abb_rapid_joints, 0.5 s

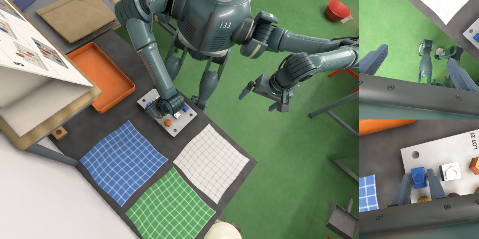R joints 118 0 -136 83 -53 85 172, 440 -107 45, -20 -46 -87, -91 41 0, 30. L joints 150 58 -123 114 -56 97 -131, 356 270 237, 0 0 -100, 0 -100 0, 110. Torso joints 255. Base. Camera 769 12 800, -39 2 -92, -33 93 16
T_ROB_R: MoveAbsJ [118.4,0.3,-136.0,82.9,-52.9,85.2,172.4], vmax, fine, tool0;
T_ROB_R: g_MoveTo 30.2;
T_ROB_L: MoveAbsJ [149.6,58.0,-123.1,114.0,-56.1,96.9,-130.9], vmax, fine, tool0;
T_ROB_L: g_MoveTo 110.0;
Set_torso [254.7];
Set_base [0.0,0.0,0.0];

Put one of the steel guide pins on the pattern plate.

T_ROB_R: MoveAbsJ [123.3,3.5,-134.8,86.1,-54.4,87.3,166.9], vmax, fine, tool0;
